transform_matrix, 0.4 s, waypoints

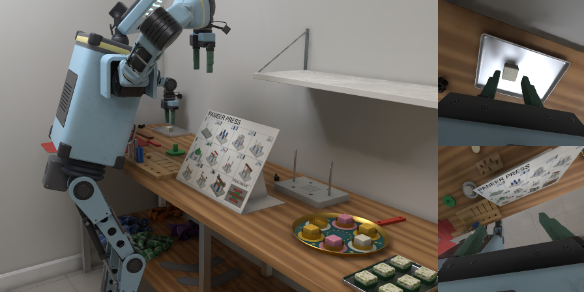R 290 -320 442, 0 0 -100, 0 -100 0, 110. L 468 571 58, 0 -1 -100, 26 -97 1, 44. Base. Camera -369 -1890 603, 41 88 -25, 91 -42 2
right matrix: 1.000 0.000 0.003 0.290 0.000 -1.000 0.001 -0.320 0.003 -0.001 -1.000 0.442; gripper: 0.110
left matrix: 0.966 0.257 0.003 0.468 0.257 -0.966 -0.010 0.571 0.000 0.010 -1.000 0.058; gripper: 0.044
base: 0.000 0.000 0.000

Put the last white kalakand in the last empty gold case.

right matrix: 1.000 0.000 0.002 0.290 0.000 -1.000 0.001 -0.320 0.002 -0.001 -1.000 0.441
left matrix: 0.969 0.249 0.005 0.466 0.249 -0.968 -0.007 0.572 0.003 0.008 -1.000 0.029
